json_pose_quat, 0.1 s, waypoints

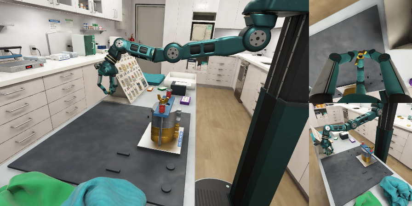R 735 4 990, 0 0 -100, -83 -55 0, 12, tips 0 -15 152, 13 8 152, -11 6 151. Base. Camera 397 826 1287, 10 -92 -38, -99 -13 5
{"arm": {"position": [0.735, 0.004, 0.990], "rotation": [0.000, 0.881, -0.473, -0.001], "gripper": 0.012, "thumb": [0.000, -0.015, 0.152], "index": [0.013, 0.008, 0.152], "middle": [-0.011, 0.006, 0.151]}, "base": [0.000, 0.000, 0.000]}

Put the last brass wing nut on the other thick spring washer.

{"arm": {"position": [0.735, 0.004, 1.013], "rotation": [0.000, 0.884, -0.468, 0.001], "gripper": 0.011, "thumb": [0.000, 0.009, 0.138], "index": [-0.014, -0.011, 0.131], "middle": [0.013, -0.009, 0.134]}}
